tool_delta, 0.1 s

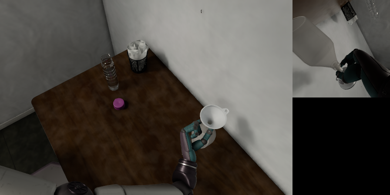R 186 684 294, 79 -29 54, -56 0 83, 4, tips 16 35 124, 16 62 125, 7 45 63, -10 43 56, -22 42 51. Camera 851, -2 86 51, 100 3 0

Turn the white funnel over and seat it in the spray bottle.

R501500500500500500501t500498500i500502500m500499501r500500500l501500500
